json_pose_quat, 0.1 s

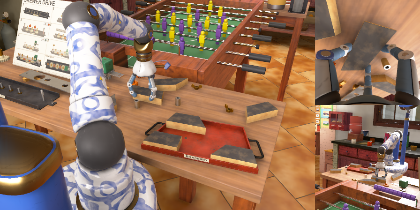R 575 103 30, -1 0 -100, -100 7 1, 72, tips 0 -48 146, 36 23 146, -35 22 146. Base. Camera -375 -302 627, 79 29 -54, 34 -94 -1
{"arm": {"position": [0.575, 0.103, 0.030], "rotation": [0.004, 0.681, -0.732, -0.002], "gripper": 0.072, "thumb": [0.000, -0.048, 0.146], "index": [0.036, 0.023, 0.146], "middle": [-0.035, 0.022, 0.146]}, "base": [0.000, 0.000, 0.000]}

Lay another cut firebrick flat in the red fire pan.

{"arm": {"position": [0.575, 0.103, 0.042], "rotation": [0.005, 0.681, -0.732, -0.003], "gripper": 0.057, "thumb": [0.000, -0.030, 0.143], "index": [0.023, 0.008, 0.142], "middle": [-0.023, 0.010, 0.142]}}
